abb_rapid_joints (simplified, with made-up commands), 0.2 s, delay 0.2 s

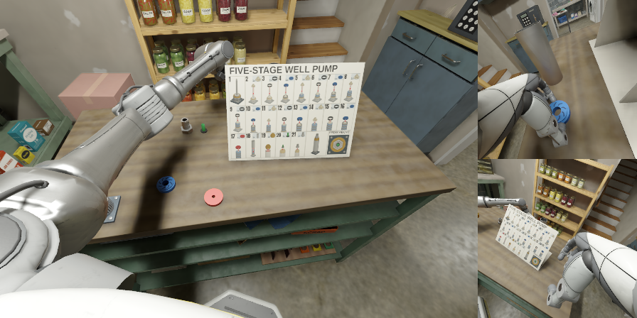R joints 109 96 -85 109 127 -63 10, 563 -339 352, -15 25 -96, 86 50 0, 38, tips 13 14 127, 17 88 129, 7 47 80, -11 43 71. L joints 65 32 -37 47 85 -70 -27, 819 207 7, -16 -15 -98, -69 72 1, 29, tips 14 -18 125, 17 -80 124, 7 -47 76, -10 -43 68. Torso joints 677. Base. Camera 129 21 511, 62 19 -76, 28 -96 0
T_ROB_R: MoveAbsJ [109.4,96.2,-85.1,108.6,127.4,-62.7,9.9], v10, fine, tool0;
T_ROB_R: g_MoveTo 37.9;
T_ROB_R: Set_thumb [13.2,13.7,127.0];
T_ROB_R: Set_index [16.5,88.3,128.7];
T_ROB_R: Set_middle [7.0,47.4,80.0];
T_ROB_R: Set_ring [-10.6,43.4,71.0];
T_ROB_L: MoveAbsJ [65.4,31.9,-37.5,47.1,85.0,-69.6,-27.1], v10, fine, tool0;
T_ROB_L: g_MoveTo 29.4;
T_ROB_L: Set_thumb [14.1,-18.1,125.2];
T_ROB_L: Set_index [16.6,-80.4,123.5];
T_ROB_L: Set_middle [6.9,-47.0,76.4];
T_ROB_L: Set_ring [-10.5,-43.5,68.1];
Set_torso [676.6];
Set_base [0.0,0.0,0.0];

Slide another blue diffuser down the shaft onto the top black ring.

T_ROB_R: MoveAbsJ [109.4,96.3,-85.1,108.6,127.5,-62.8,9.9], v10, fine, tool0;
T_ROB_R: g_MoveTo 38.5;
T_ROB_R: Set_thumb [13.4,13.7,127.0];
T_ROB_R: Set_middle [7.1,47.4,79.6];
T_ROB_R: Set_ring [-10.6,43.5,70.4];
T_ROB_L: MoveAbsJ [65.3,32.4,-37.3,48.3,85.0,-69.9,-26.2], v30, fine, tool0;
T_ROB_L: g_MoveTo 14.4;
T_ROB_L: Set_thumb [14.2,-28.2,121.8];
T_ROB_L: Set_index [18.6,-70.6,120.4];
T_ROB_L: Set_middle [6.9,-47.1,71.3];
T_ROB_L: Set_ring [-10.5,-44.5,63.0];
